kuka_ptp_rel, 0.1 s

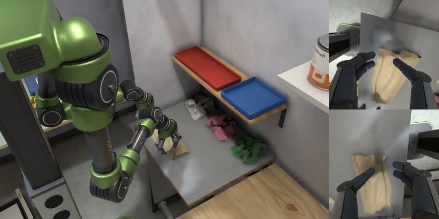R joints -40 -10 105 -27 -65 -136, 396 -18 954, 0 0 -100, -100 0 0, 39, tips 0 -29 146, 12 28 147, -12 28 146. L joints -6 -20 114 -10 -55 -165, 403 201 953, 0 0 -100, 99 11 0, 39, tips 0 29 145, 12 -28 147, -12 -28 147. Torso joints 816. Base. Camera -50 -884 1997, 35 68 -64, 86 -50 -7

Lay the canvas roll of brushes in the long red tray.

R: PTP_REL {A1 0.12, A2 0.07, A3 0.41, A4 0.16, A5 -0.39, A6 -0.35}
R: GRIP(40.0)
L: PTP_REL {A1 0.07, A2 0.14, A3 0.42, A4 0.11, A5 -0.54, A6 -0.19}
